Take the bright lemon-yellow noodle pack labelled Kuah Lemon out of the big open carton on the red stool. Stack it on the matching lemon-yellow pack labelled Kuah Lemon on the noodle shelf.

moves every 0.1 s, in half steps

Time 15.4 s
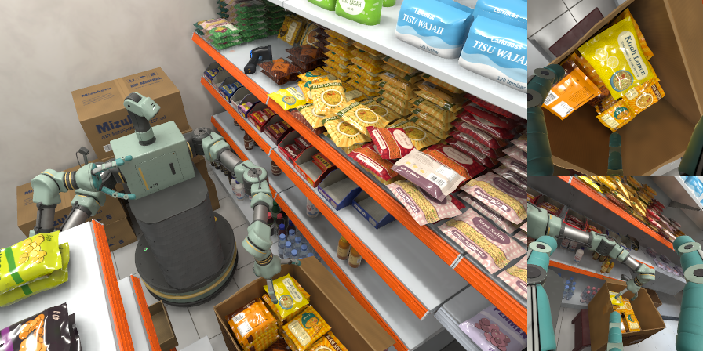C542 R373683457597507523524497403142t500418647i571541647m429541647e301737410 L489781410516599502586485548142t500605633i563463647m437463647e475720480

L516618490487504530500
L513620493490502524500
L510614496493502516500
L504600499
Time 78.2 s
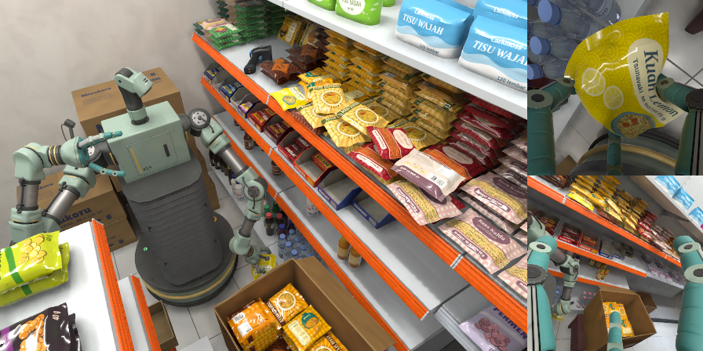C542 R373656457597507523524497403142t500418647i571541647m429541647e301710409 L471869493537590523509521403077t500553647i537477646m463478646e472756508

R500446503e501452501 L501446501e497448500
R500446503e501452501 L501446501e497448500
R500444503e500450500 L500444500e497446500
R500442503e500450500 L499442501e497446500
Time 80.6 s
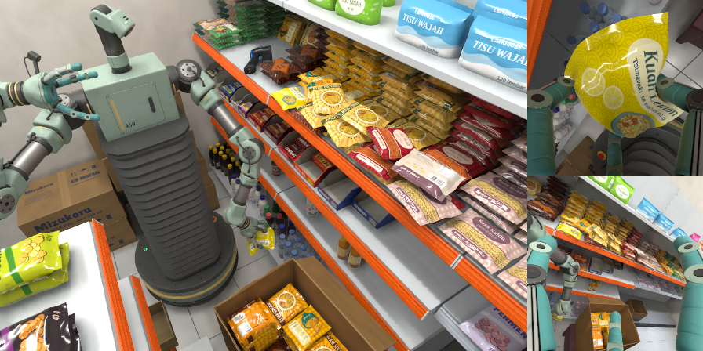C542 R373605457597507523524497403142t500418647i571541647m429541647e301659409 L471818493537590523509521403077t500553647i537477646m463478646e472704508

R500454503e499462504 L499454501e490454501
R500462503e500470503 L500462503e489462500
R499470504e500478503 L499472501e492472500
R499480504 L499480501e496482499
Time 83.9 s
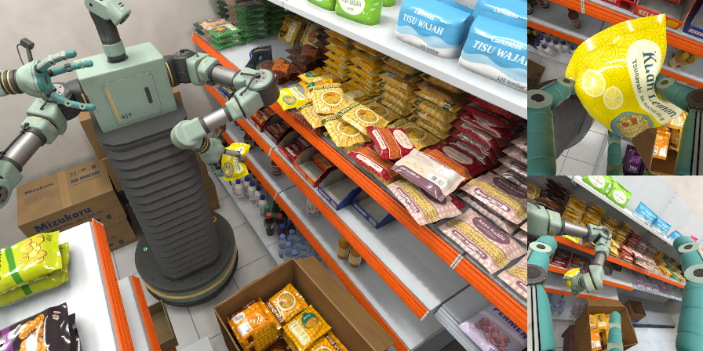C542 R373597457597507523524497403142t500418647i571541647m429541647e301652409 L452698486543582538590464477077t500553647i537477646m463478646e488630493

L486368531479454504500
L491376537479454510500
L496386544479456513500
L503396548477458517500
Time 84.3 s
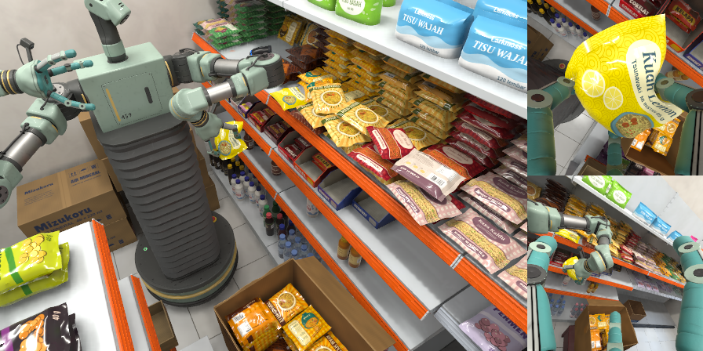C542 R373597457597507523524497403142t500418647i571541647m429541647e301652409 L450679491530588537594466504077t500553647i537477646m463478646e494621503

L507408552477462523500
L511422557476464527500
L517436559474468531500
L521450564474472534500
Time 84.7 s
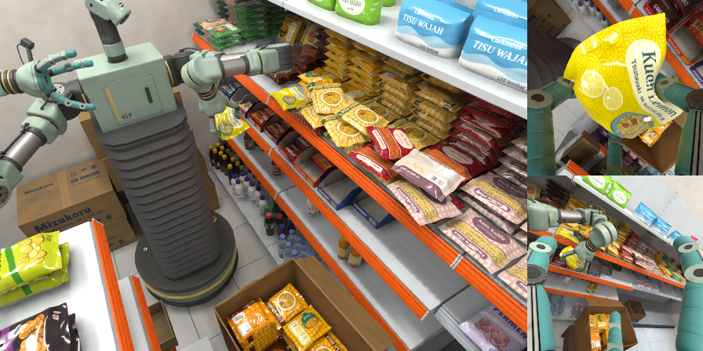C542 R373597457597507523524497403142t500418647i571541647m429541647e301652409 L451666499511595529594481526077t500553647i537477646m463478646e502620521

L525460565474474537500
L532466569474478537500
L542470577473480535500
L560472589467482527500
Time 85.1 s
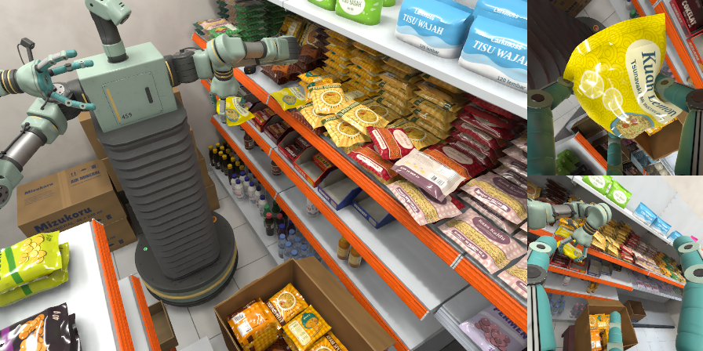C542 R373597457597507523524497403142t500418647i571541647m429541647e301652409 L455661509489598515592504540077t500553647i537477646m463478646e507625548

L579472599465486515500
L596472602466490494500
L606474598469496477500
L604478585476500465500
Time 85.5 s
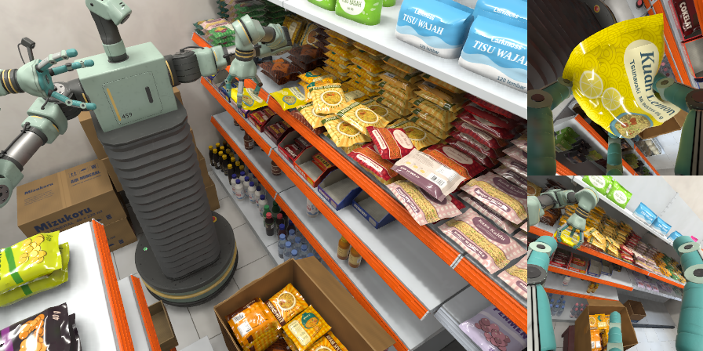C542 R373597457597507524524497403142t500418647i571541647m429541647e301652409 L469657523486599496589515544077t500553647i537477646m463478646e501630583

L597482572482502459500e444518612
L585486560486504458500
L573488548489504460500
L559490540492504466500
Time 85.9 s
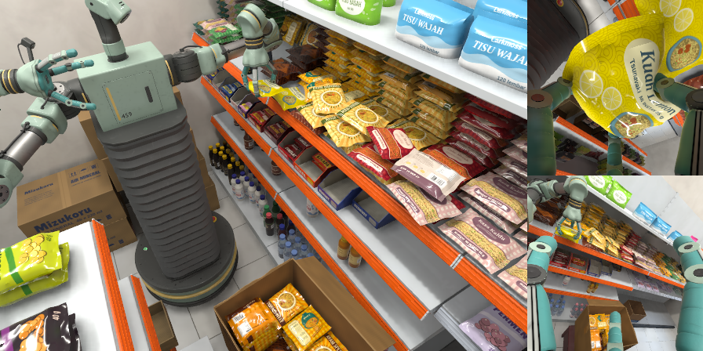C542 R373597457597507523524497403142t500418647i571541647m429541647e301652410 L484655533506599486591500541077t500553647i537477646m463478646e492633600

L545492531493502473500
L527494521
L514496511499500490500
L504496504
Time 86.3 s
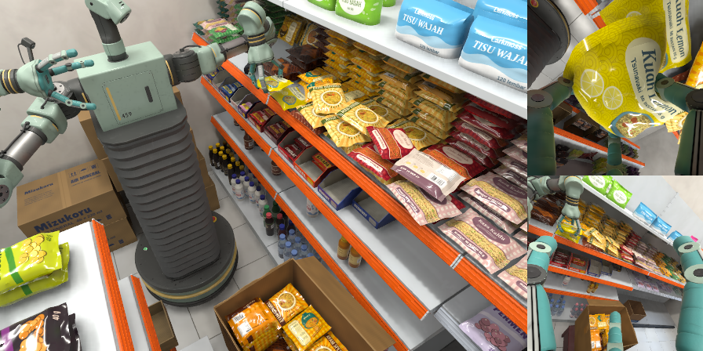C542 R373597457597507523524497403142t500418647i571541647m429541647e301652410 L491654537517597483591491541077t500553647i537477646m463478646e488634606

hold
hold
hold
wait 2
L496496501
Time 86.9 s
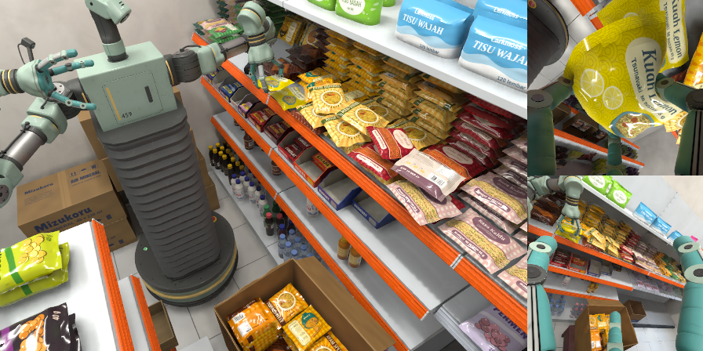C542 R373597457597507523524497403142t500418647i571541647m429541647e301652410 L491654537518597483591490541077t500553647i537477646m463478646e488634606

L494496503
hold
hold
hold
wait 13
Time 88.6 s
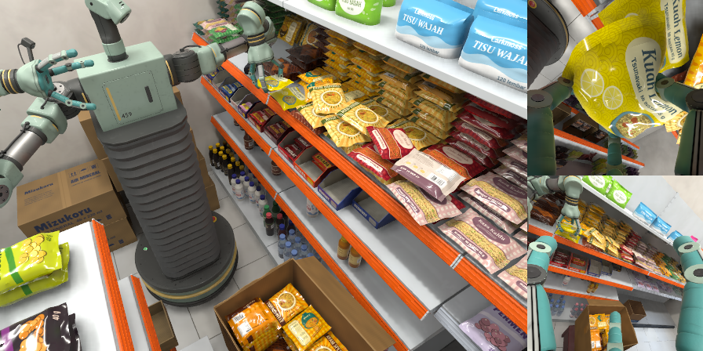C542 R373597457597507523524497403142t500418647i571541647m429541647e301652410 L491654538518597483591490541077t500553647i537477646m463478646e488634606

L511502509506500500500
L525506517513500499500e494484506
L542512526520500500500e490472510
L552514533525500500500e487458513
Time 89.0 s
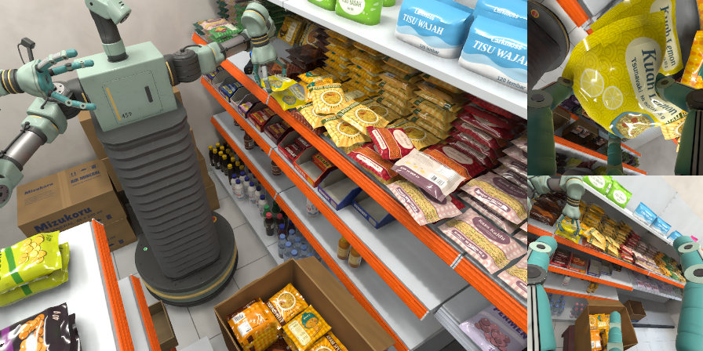C542 R373597457597507523524497403142t500418647i571541647m429541647e301652410 L495655540518598490591488540077t500553647i537477646m463478646e487632607

L556516534528500500500e490456510
L555516533527500499500e493454501
L547522527523500500500e496468501
L537526523516500501500
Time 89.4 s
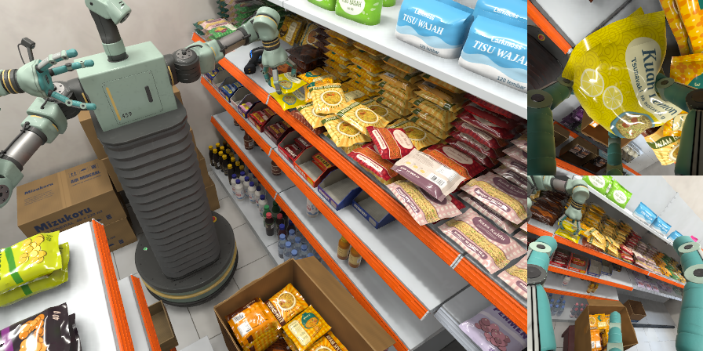C542 R373597457597507523524497403142t500418647i571541647m429541647e301652410 L504659545517599503591483538077t500553647i537477646m463478646e485625609

L524532516
L514532511503500503500
L506530506
L501524504500500503500
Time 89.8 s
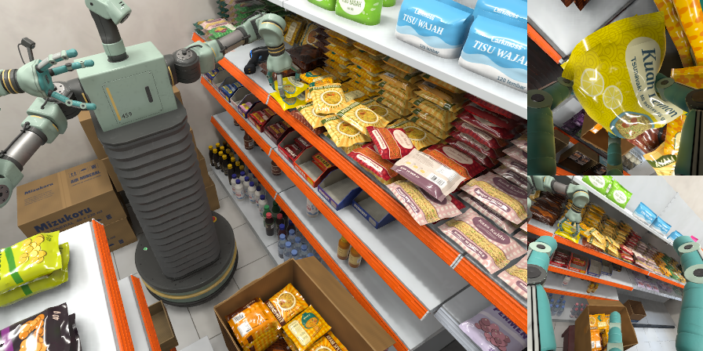C542 R373597457597507523524497403142t500418647i571541647m429541647e301652410 L506664547515599506591484537077t500553647i537477646m463478646e484625610

hold
L499506501
hold
hold
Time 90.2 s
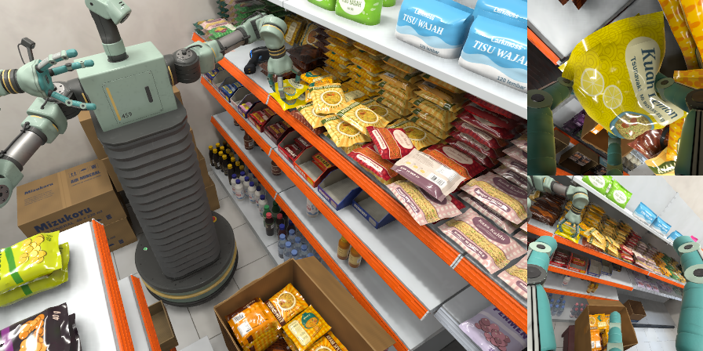C542 R373597457597507523524497403142t500418647i571541647m429541647e301652410 L507666547514599506592484537077t500553647i537477646m463478646e484626610

hold
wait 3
Lt500501501i504499502m496499502
Lt500512502i516492503m484492503
Lt500522501i526486501m473485501
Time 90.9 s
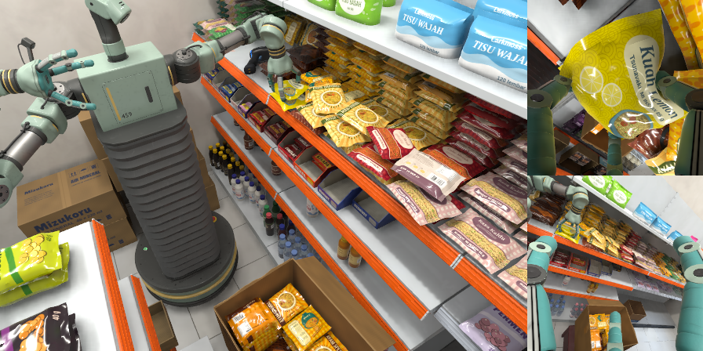C542 R373597457597507523524497403142t500418647i571541647m429541647e301652410 L507666547514599506592484537095t500561648i546473649m455473649e484626610

Lt500518499i526486498m473486498
L497498500t500514498m477487495
Li508496498m491495497
Li502499499m498499499
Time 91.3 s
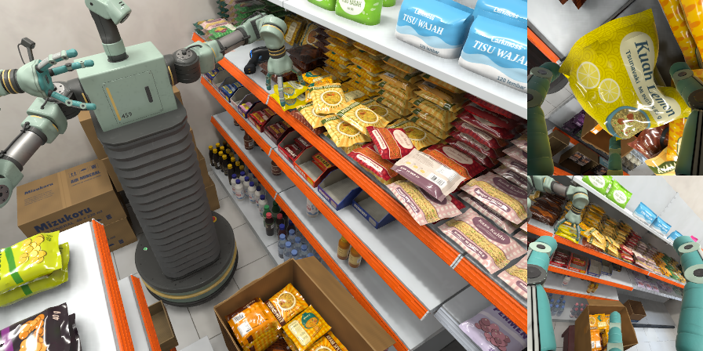C542 R373597457597507523524497403142t500418647i571541647m429541647e301652410 L507666547514599506591484537142t500579647i568461647m431460646e484626610

hold
Lt500499500m501501501
hold
L496496501
L494496500
L492496500
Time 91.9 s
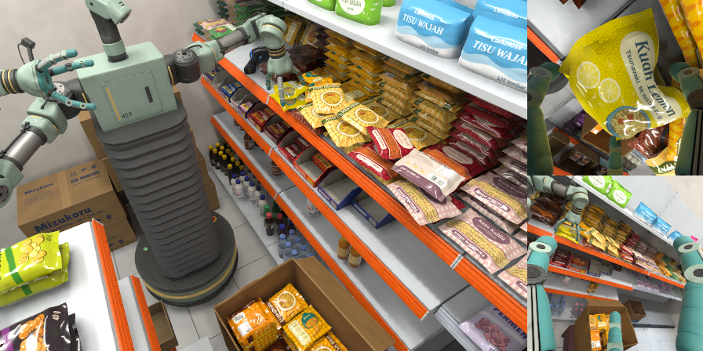C542 R373597457597507523524497403142t500418647i571541647m429541647e301652410 L506666547514599506592484537140t500578647i567461646m432461647e484626610

L490498499
hold
hold
hold
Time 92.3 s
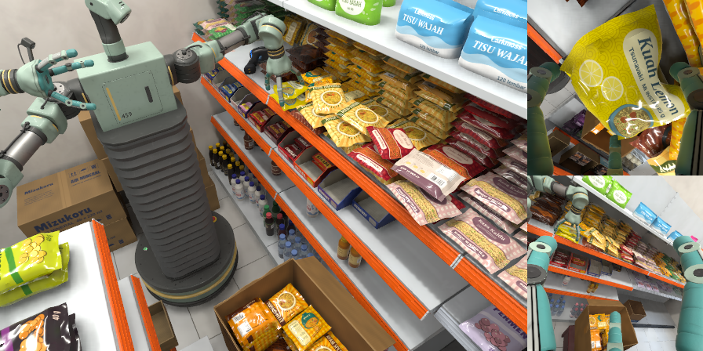C542 R373597457597507523524497403142t500418647i571541647m429541647e301652410 L506666546515599506592484537140t500578647i567461646m432461647e484626610

hold
hold
L494484500500500497500
L490468499501500496500
L483450491500500494500
